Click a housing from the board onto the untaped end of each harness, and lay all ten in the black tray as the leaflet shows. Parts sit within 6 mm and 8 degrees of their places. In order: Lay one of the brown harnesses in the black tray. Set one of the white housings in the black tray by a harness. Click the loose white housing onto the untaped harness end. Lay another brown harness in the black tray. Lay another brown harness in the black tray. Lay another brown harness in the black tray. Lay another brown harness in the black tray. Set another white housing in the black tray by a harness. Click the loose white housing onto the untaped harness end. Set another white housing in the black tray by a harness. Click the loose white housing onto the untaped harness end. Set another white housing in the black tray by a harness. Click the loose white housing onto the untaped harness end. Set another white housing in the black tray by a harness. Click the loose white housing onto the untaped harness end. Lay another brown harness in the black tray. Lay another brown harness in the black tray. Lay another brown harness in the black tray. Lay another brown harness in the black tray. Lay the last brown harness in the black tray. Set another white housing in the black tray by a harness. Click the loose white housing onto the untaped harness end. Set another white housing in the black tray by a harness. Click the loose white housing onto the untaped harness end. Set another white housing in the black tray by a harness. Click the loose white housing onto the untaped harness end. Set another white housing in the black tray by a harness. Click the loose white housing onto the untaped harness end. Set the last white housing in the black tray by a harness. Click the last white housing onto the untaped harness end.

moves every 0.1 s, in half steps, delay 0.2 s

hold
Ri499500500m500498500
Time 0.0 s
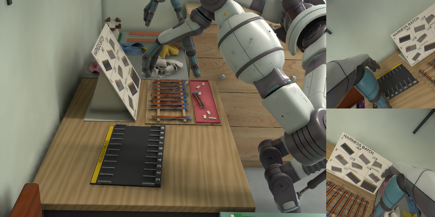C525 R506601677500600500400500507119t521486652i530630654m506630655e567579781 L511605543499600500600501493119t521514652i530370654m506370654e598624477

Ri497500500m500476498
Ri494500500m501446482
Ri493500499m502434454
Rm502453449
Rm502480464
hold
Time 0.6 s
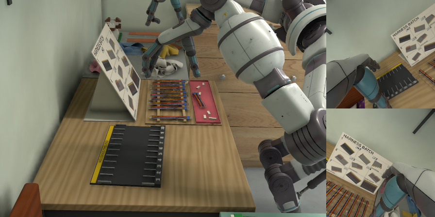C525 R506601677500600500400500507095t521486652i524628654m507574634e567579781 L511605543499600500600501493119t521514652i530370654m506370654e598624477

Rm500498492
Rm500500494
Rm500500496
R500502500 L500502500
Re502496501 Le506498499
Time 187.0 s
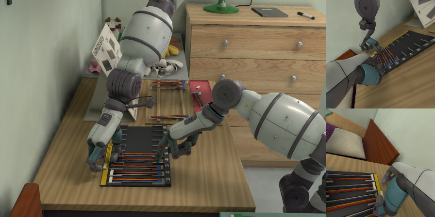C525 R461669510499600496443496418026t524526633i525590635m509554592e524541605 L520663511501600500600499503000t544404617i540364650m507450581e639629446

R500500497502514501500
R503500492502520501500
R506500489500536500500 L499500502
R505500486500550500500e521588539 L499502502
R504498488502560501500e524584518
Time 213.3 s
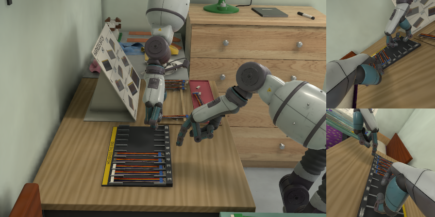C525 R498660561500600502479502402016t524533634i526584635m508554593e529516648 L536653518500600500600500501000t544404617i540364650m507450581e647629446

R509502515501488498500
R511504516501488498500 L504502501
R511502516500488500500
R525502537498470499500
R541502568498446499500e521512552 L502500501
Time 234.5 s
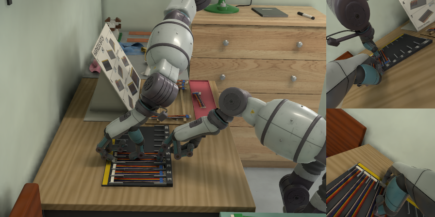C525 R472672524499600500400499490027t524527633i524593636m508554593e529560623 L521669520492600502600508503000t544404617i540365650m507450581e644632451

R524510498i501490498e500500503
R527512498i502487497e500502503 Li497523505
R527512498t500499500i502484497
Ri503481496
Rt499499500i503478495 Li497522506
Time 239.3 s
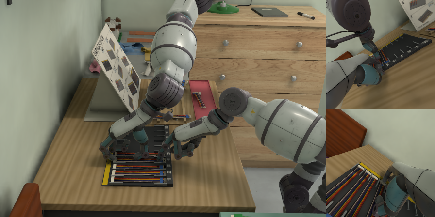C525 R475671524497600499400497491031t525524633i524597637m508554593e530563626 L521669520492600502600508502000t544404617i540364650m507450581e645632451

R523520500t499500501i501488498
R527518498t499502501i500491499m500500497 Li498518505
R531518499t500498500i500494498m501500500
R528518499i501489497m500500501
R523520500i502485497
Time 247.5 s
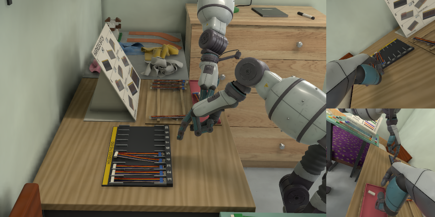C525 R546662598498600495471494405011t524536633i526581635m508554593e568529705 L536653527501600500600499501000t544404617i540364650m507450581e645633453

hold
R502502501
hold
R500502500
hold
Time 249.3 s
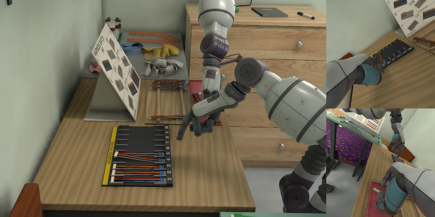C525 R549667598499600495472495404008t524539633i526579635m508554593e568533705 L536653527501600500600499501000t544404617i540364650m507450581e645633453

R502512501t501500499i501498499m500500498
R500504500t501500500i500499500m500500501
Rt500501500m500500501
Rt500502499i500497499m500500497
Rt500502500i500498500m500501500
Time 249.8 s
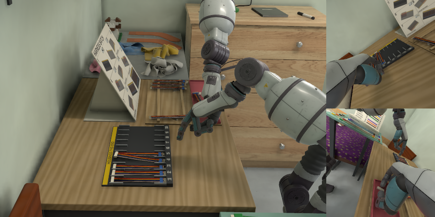C525 R549671597499600495471495404003t524541633i527575635m508554592e569538705 L536653527501600500600499501000t544404617i540364650m507450581e645633453

Rt500504501i501496501m500500501
Rt500504501i500497501
Rt500504500i501495500
Rt500504500i501495500
Rt500504500i501495500
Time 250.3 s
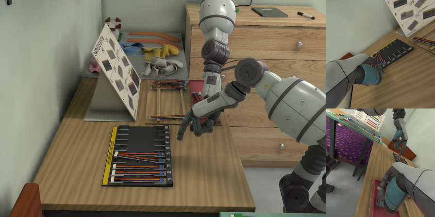C525 R549671597499600495471495404000t524545634i527571636m509554593e569538705 L536653527501600500600499501000t544404617i540364650m507450581e645633453

Rt500500499i500499500
Rt500502498i500498498m500500498
Ri500497497m500499496
Rt500504498
Ri500497499m500500496
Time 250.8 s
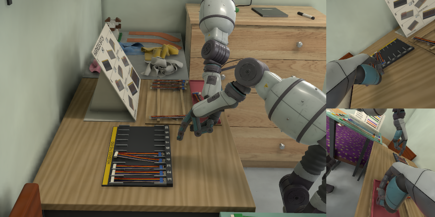C525 R549671597499600495471495404000t524546633i528568636m509554593e569538705 L536653527501600500600499501000t544404617i540364650m507450581e645633453

Rt501504498m500500496
Rm500500496
Rm500500496e509508507
hold
Rm500501497e515514509
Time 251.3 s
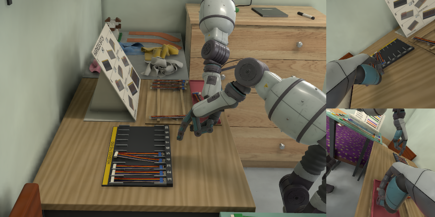C525 R549671597499600495471495404000t524546633i527567635m509554586e569538705 L536653527501600500600499501000t544404617i540364650m507450581e645633453

hold
Re517514511
hold
Re519516512
hold
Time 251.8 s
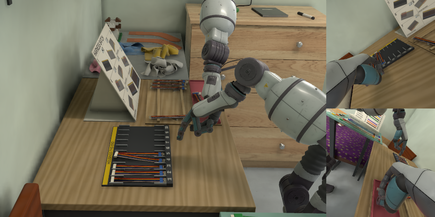C525 R549671597499600495471495404000t524546633i527568635m509555582e572541707 L536653527501600500600499501000t544404617i540364650m507450581e645633453

Re521518512
hold
Re524520511
hold
Re524522511
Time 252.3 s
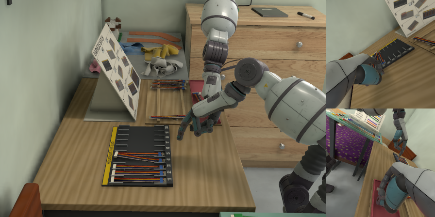C525 R549671597500600495471495404000t524546633i527568635m509555582e576544709 L536653527501600500600499501000t544404617i540364650m507450581e645633453

Re526524512
R499502502e529524512
R497500500499500502500e525522510
Re525522510
Re525524510
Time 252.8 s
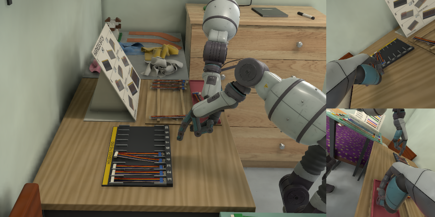C525 R549671597500600495471495404000t524546633i527568635m509555582e582550712 L536653527501600500600499501000t544404617i540364650m507450581e645633453

Re528524509
Re528524506
Re528524506
Re528526506
Re529526508
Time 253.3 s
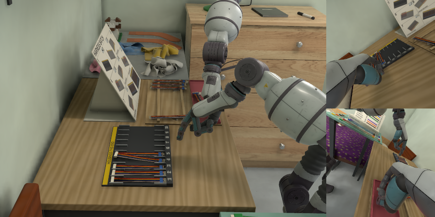C525 R549671597499600495471495404000t524546633i527568635m509555582e588555714 L536653527501600500600499501000t544404617i540364650m507450581e645633453

Re529526505
Re529526505
Re528526504
Re528526504
Re529526502
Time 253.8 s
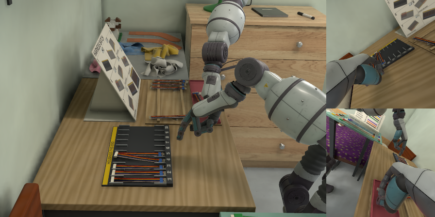C525 R549671597499600495471495404000t524546633i527568635m509555582e595562715 L536653527501600500600499501000t544404617i540364650m507450581e645633453

Re529526502
Re529526502
Re528526499
Re528526499
Re528526499
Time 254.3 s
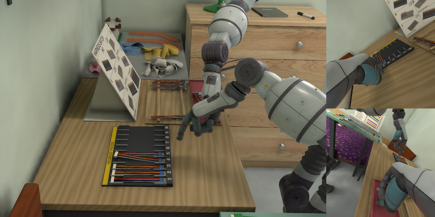C525 R549671597500600495471495404000t524546633i527568635m509555582e602569716 L536653527501600500600499501000t544404617i540364650m507450581e645633453

R502500501e527526498
R499490502502498501500e520516500
R499482502502492501500e507504501
R497486500500474500500e485496496
R493494502500456500500
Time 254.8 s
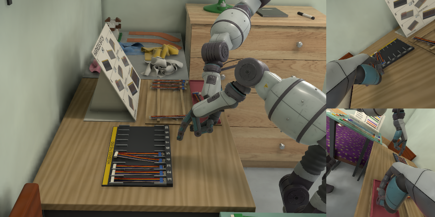C525 R549671597499600495472495404000t524546633i527568635m509555582e609575715 L536653527501600500600499501000t544404617i540364650m507450581e645633453

R490500500500440500500
R490502500498430499500
R490500500498426499500
R490498500500428497500
R492500501501428498500
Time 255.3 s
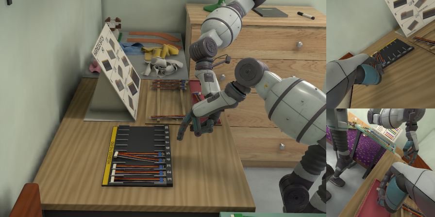C525 R548669598500600495512495401000t524546633i527567636m509555582e600575712 L536653527501600500600499501000t544404617i540364650m507450581e645633453

R492502501501428498500e427516451
R492502501501430498500
R490502500501438498500
R493510499501456498500
R498518499504474498500
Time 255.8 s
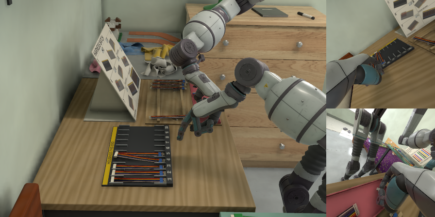C525 R546669598503600495569494428000t524546633i527567636m509555582e585580701 L536653527501600500600499501000t544404617i540364650m507450581e645633453

R500514500
Rt500502499
R499502502500500500500t500501500i500499500
Rt500499500i500501500
hold
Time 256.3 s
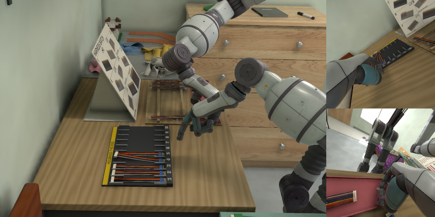C525 R545671598505600497583494445000t524546633i527568635m509555582e578582695 L536653527501600500600499501000t544404617i540364650m507450581e645633453

R500502500t500499500i500501500
Rt500498500i500502500
Rt500496500i499505500m500500503
Rt500494500i499507500m500499507
Rt500496500m500500507
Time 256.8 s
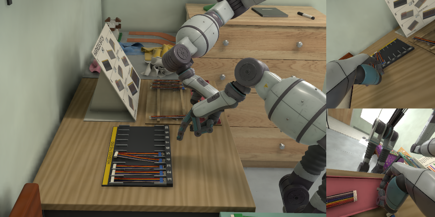C525 R545671598505600497583494445000t524545633i527569635m509555582e579582695 L536653527501600500600499501000t544404617i540364650m507450581e645633453

Rt500499500m500500507
Rm500500503
Rm500500503
hold
hold
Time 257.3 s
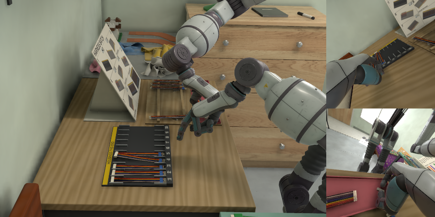C525 R545671598505600497583494445004t524541633i526576636m509554591e579582695 L536653527501600500600499501000t544404617i540364650m507450581e645633453

R500488500
R500474500t500498500i500502500
R500458500t500495500i499505500
R500450500500506500500t500492501i499507500e501474516
R499456502500528500500t500494500
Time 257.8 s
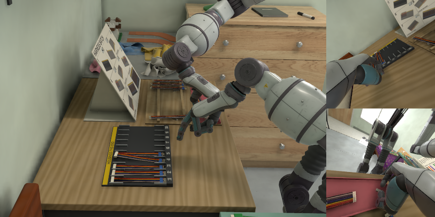C525 R545669598505600497583494445004t524541633i526576636m509554592e579581696 L536653527501600500600499501000t544404617i540364650m507450581e645633453

R498470506500552500500
R501488508501568498500
R501496508500572500500
R501500508499574502500e568476550
R499500507499574502500
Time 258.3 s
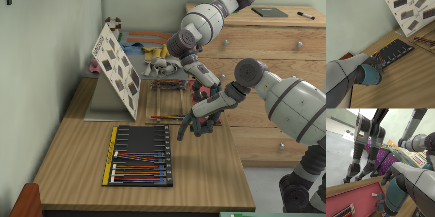C525 R545660599504600497562495422015t524533633i525583636m509554593e586575704 L536653527501600500600499501000t544404617i540364650m507450581e645633453

R499500507499574502500
R501502506499572502500
R502502507499570502500
R501502506499566502500
R501500506498564503500
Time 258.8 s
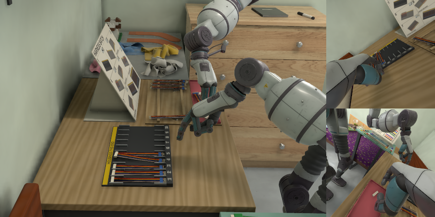C525 R545660601501600496501496400015t524533633i525583636m509554593e602569715 L536653527501600500600499501000t544404617i540364650m507450581e645633453

R502502504499562502500
R503510502499550502500
R500520503500530503500
R499524502500514503500
R497520500500508503500
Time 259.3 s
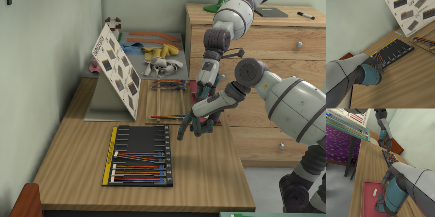C525 R545660602499600496449496414015t524533633i525583636m509554593e613570719 L536653527501600500600499501000t544404617i540364650m507450581e645633453

R500512500
R500506500
hold
hold
hold
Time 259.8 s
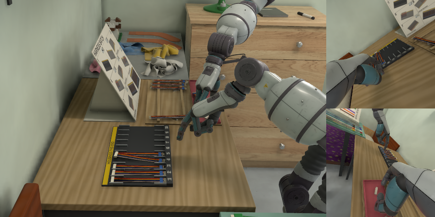C525 R544664602497600496443495418015t524533633i525583636m509554593e616573718 L536653527501600500600499501000t544404617i540364650m507450581e644633453

R503514492500494500500
R507528485500488500500
R505534486
R501530496500496500500
R500522500
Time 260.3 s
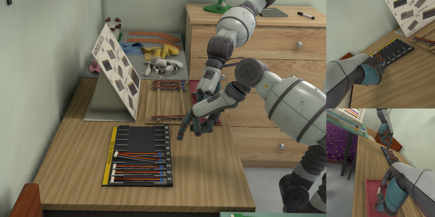C525 R545669600498600496448495415015t524533633i525583636m509554593e614576717 L536653527501600500600499501000t544404617i540364650m507450581e645633453

R500512500
hold
hold
R500502500t500501500i500498499
Rt500505500i501495500
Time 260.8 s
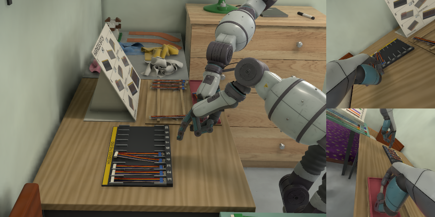C525 R545672600498600496448495415015t524533633i525583636m509554593e614577716 L536653527501600500600499501000t544404617i540364650m507450581e645633453

Ri501495500
Ri500495500
Rt500498500i500499499
Rt500500499i500498498m500500498
Rt501501499i501497498m500499496
Rt501502499
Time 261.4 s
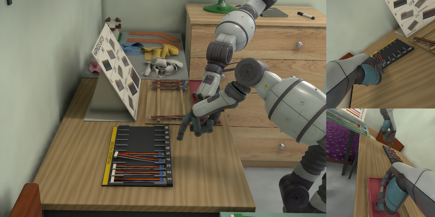C525 R545672600498600496448495415011t524536633i526579635m509554592e614577716 L536653527501600500600499501000t544404617i540364650m507450581e645633453

Rm500500496
Rt500502500i500497500m500500496
Rm500500496
R500500500m500500496
R500498500
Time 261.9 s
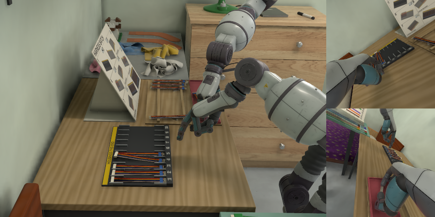C525 R545672600498600496448495415010t524536633i526579635m509554586e614577716 L536653527501600500600499501000t544404617i540364650m507450581e645633453

R500494500m500501497
R500480500t500503499i501496499
R498464499e494478508
R489446491500498500500
R476440482500496500500
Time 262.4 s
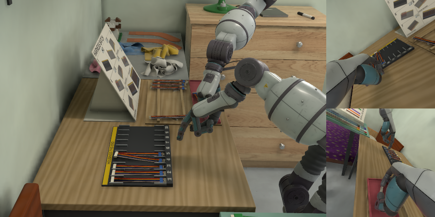C525 R546669600498600496448495415010t524536633i526578636m509555581e614576716 L536653527501600500600499501000t544404617i540364650m507450581e645633453

R452460460498492499500
R427486441498488499500
R413500430501486498500
R411500428500486500500
R411500428500486500500
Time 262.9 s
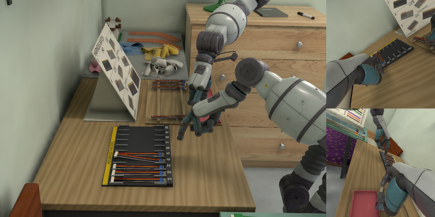C525 R534660590498600495454495411010t524536633i527578636m509555581e604576713 L537653527501600500600499501000t544404617i540364650m507450581e645633453

R413500430500488500500
R413500430499488502500
R413500430499486502500e416514425
R413502430500486500500e417510421
R411500428500486503500e421510419
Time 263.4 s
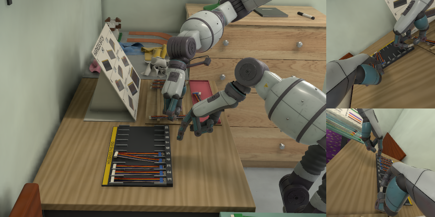C525 R509660570500600495466495406010t524536633i527578636m509555581e577586691 L536653527501600500600499501000t544404617i540364650m507450581e645633453

R414502428500488503500e428512414
R416500429499488502500e430508410
R413496430499486502500
R414502431502486501500
R413502430502488501500
